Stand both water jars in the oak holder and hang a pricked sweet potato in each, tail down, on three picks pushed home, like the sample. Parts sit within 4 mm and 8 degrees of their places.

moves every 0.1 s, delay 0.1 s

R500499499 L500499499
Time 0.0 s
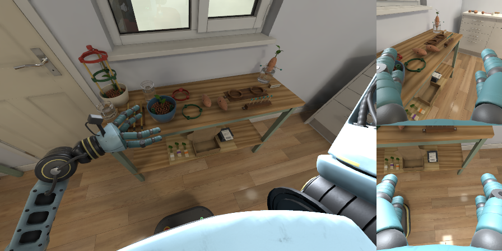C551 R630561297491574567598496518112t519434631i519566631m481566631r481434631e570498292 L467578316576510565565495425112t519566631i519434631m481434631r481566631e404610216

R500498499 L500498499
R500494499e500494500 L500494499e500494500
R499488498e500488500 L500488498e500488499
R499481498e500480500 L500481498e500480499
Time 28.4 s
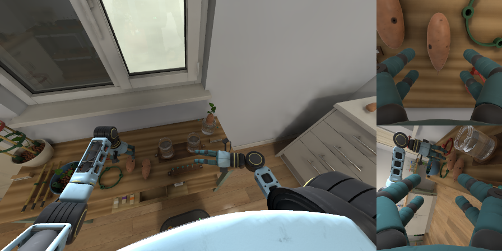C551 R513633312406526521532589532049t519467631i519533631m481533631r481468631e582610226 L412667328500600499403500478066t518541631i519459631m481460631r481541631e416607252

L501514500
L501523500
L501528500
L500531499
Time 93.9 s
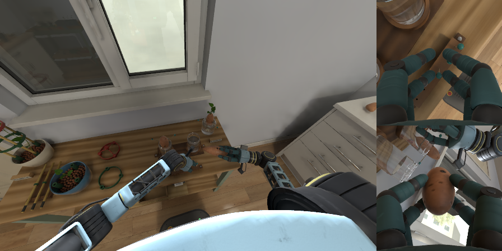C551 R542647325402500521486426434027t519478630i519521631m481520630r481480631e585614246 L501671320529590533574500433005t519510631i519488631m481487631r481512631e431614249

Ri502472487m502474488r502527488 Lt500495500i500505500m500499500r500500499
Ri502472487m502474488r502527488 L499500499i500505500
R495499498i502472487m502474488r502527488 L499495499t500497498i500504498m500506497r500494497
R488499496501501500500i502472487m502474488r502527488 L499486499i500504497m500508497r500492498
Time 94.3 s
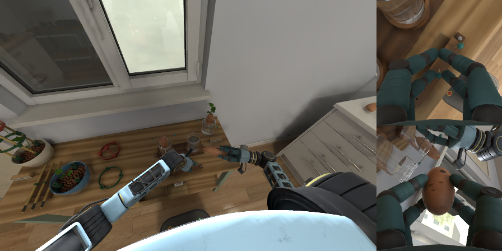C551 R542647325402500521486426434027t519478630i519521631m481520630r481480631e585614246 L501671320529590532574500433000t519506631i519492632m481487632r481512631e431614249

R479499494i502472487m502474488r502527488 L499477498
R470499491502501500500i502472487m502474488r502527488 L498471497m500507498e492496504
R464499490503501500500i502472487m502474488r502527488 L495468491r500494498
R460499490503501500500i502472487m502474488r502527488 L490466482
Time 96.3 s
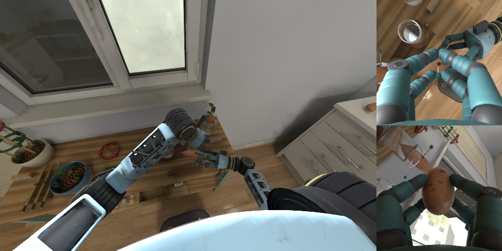C551 R515647319403499523485430430027t519478630i519521631m481520630r481480631e574617237 L511618322529591530574499433000t519506630i519493630m481488631r481510631e439603267

Ri503472487m503474488r503527488
Ri503472487m503474488r503527488
Ri503472487m503474488r503527488
Ri503472487m503474488r503527488
Ri503472487m503474488r503527488
Ri503472487m503474488r503527488
Ri503472487m503474488r503527488 L502501500498500501500
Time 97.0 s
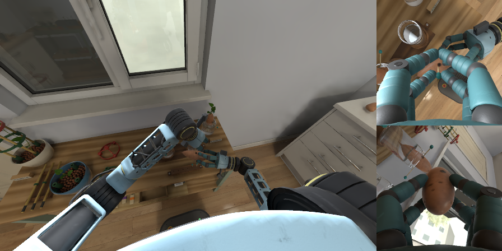C551 R515647319403499523485430430027t519478630i519521631m481520630r481480631e574617237 L511618322529591530574499433000t519506630i519493630m481488631r481510631e439603267

Ri503472487m503474488r503527488 L504502501497500502500
Ri503472487m503474488r503527488 L504504502497500502500i500503499
Ri503472487m503474488r503527488 L503505501498500501500
Ri503472487m503474488r503527488 L501506500
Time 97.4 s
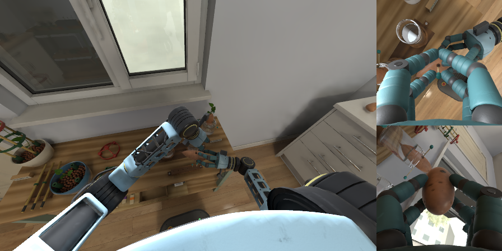C551 R515647319403499523485430430027t519478630i519521631m481520630r481480631e574617237 L512619323527592527574498433000t519506630i519492630m481488631r481510631e442602268

Ri503472487m503474488r503527488 L500505499e498499501
Ri503472487m503474488r503527488 L499506498
Ri503472487m503474488r503527488 L499507498500500500500
Ri503472486m503474488r503527487 L499508498
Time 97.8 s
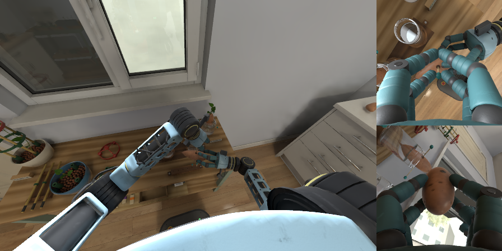C551 R515647319403499523485430430027t519478630i519521631m481520630r481480631e574617237 L513621323527593527574498433000t519506630i519492630m481488631r481510631e441602268

Ri503472486m503474488r503527487 L499508499
Ri503472487m503474488r503527488 Lt500501500i500500499m500504498r500497498
Ri503472487m503474488r503527488 L499502499t500507500i500495500m500500499r500501499
Ri503472487m503474488r503527488 Lt500509501i500493501m500497500r500505500
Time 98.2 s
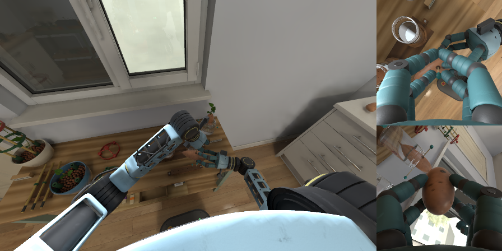C551 R515647319403499523485430430027t519478630i519521631m481520630r481480631e574617237 L513624323527593526574497433000t519506630i519492630m481488631r481511631e441602267

Ri503472486m503474488r503527487 Lt500508501i500493501m500496500
Ri503472486m503474488r503527487 Lr500504500
Ri503472487m503474488r503527488 Lr500502500
Ri503472487m503474488r503527488
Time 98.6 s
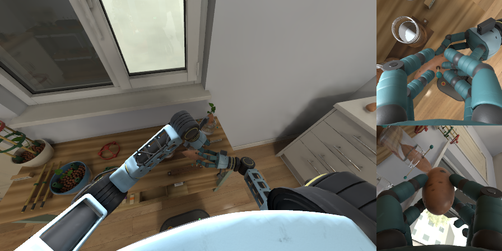C551 R515647319403499523485430430027t519478630i519521630m481520630r481480631e574617237 L513624323527593526574497433014t519515631i519485631m481485631r481515631e441602267

Ri503472486m503474488r503527487
Ri503472486m503474488r503527487 L500498498
Ri503472486m503474488r503527487 L500496498
Ri503472487m503474488r503527488 L499494499
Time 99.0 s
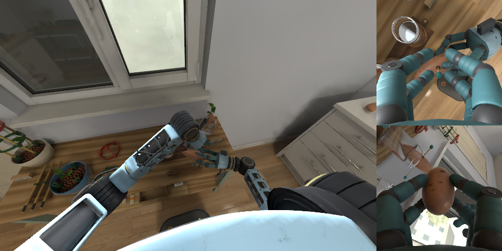C551 R515647319403499523485430430027t519478630i519521630m481520630r481480631e574617237 L513624323527593526574497433015t519515631i519484631m481484631r481516631e441602268

Ri503472487m504474488r504527488 L499492499
Ri504472486m504474488r504527487 L499491499501500501500
Ri504472486m504474488r504527487 L499492498
Ri504472486m504474488r504527487 L499495498501500501500
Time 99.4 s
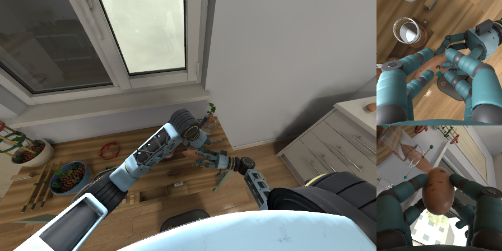C551 R515647319403499523485430430027t519478630i519521630m481520630r481480631e574617237 L513621323527593527574498433015t519515631i519484631m481484631r481516631e441601268

Ri504472486m504474488r504527487 L499497498501500501500
Ri504472486m504474488r504527487
Ri504472487m504474488r504527488
Ri504472487m504474488r504527488
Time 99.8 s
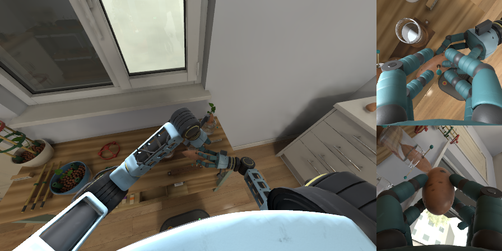C551 R515647319403499523485430430027t519478630i519521630m481520630r481480631e574617237 L513620323526593528574500433015t519515631i519484631m481484631r481516631e441601269

Ri504472486m504474488r504527487 Lt500495500i500505500m500505500r500495500
Ri504472486m504474488r504527487
Ri504472486m504474488r504527487 Lt500494500i500505500m500505500r500495500
Rt498519493i504472486m504474488r504527487 L500499499t500494500i500505500m500505500r500495500
Ri504472486m504474488r504527487 Lt500494500i500505500m500505500r500495500
